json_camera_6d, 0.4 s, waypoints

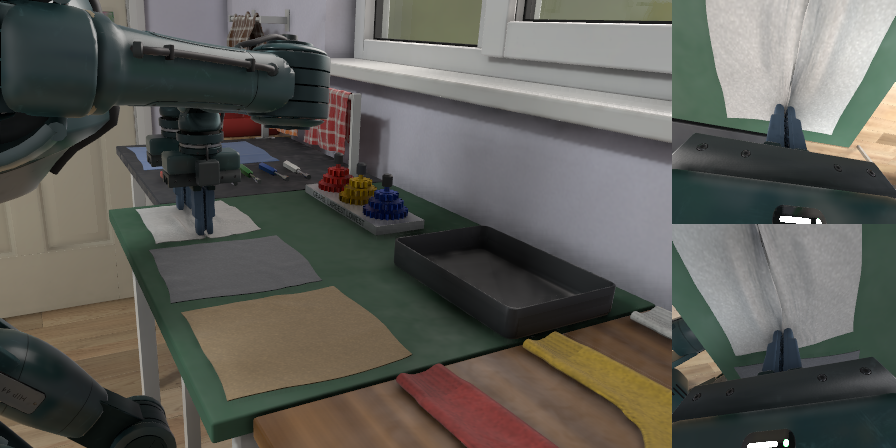R -210 4 952, -3 95 31, 89 -12 44, 2. L -273 -40 1074, -3 95 32, -90 12 -43, 3. Base. Camera 327, 3 -95 -32
{"right": {"position": [-0.210, 0.004, 0.952], "rotation": [-0.454, -0.284, 0.844, 0.891, -0.116, 0.440], "gripper": 0.002}, "left": {"position": [-0.273, -0.040, 1.074], "rotation": [0.442, 0.297, -0.846, -0.896, 0.115, -0.428], "gripper": 0.003}, "base": [0.000, 0.000, 0.000]}

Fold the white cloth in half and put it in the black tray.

{"right": {"position": [-0.208, -0.011, 0.947], "rotation": [-0.454, -0.280, 0.846, 0.891, -0.125, 0.437], "gripper": 0.004}, "left": {"position": [-0.272, -0.055, 1.069], "rotation": [0.443, 0.296, -0.846, -0.896, 0.114, -0.429], "gripper": 0.003}, "base": [0.000, 0.000, 0.000]}
